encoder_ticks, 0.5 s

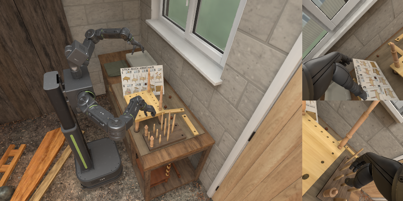R joints 115 72 -123 130 55 -60 69, 468 -260 255, 0 0 -100, 100 0 0, 26, tips 13 20 105, 18 59 106, 3 59 105, -11 60 103, -23 61 92. L joints 137 48 -115 94 96 -72 44, 562 235 495, 0 0 -100, -100 0 0, 81, tips 13 10 103, 18 -89 104, 3 -90 105, -11 -90 102, -24 -88 86. Torso joints 715. Base. Camera 113 -1102 1243, 29 67 -68, 92 -38 2
3362,2863,646,3529,2673,1361,2833,26,13,20,105,18,59,106,3,59,105,-11,60,103,-23,61,92,3605,2591,738,3118,3136,1230,2548,81,13,10,103,18,-89,104,3,-90,105,-11,-90,102,-24,-88,86,715,0,0,2048

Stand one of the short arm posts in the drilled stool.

3185,2914,620,3537,2451,1437,2913,26,13,20,105,18,59,106,3,58,105,-11,60,102,-23,61,92,3604,2591,737,3118,3135,1231,2549,81,13,10,103,18,-89,104,3,-90,105,-11,-90,102,-24,-88,86,716,0,0,2048
